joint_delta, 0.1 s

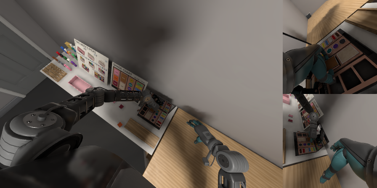R joints -17 43 -1 132 53 -68 -17, 379 -233 264, 0 1 -100, 70 71 1, 96, tips 15 -12 123, 21 106 124, 4 106 125, -13 107 122. L joints 30 25 -69 72 69 -44 -60, 424 56 8, 4 8 -100, -2 100 8, 23, tips 17 -21 106, 17 -73 108, 7 -44 63, -10 -43 56. Torso joints 718. Base. Head 35 69. Camera 206 32 896, 30 21 -93, 57 -82 0

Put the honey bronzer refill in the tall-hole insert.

Rt500500500i500500500r500500500 L484503520488558519431485t501495499i501506498m500500500r500501500 B500500500
